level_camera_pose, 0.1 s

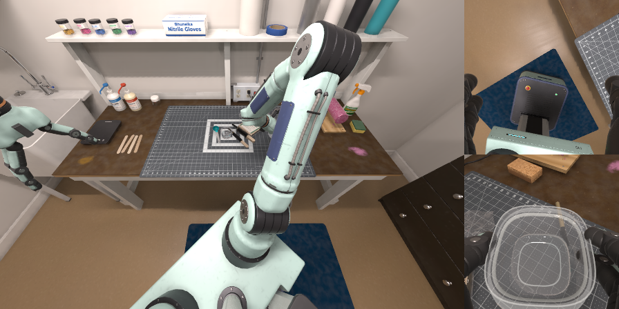R 267 591 636, 66 63 40, 48 5 -88, 105, tips 0 -67 176, 15 63 178, -15 58 178. L -519 387 281, 0 100 0, 45 0 89, 152, tips 0 92 177, 15 -91 178, -15 -91 178. Camera 1506, 0 79 61, 100 0 0
R567648409566563540548505412105t500500500i500500500m500500500 L370597320500600500545500589152t500500500i500500500m500500500

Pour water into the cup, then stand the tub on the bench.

R580648407569563536544504410090t500524499i500479500m500483499
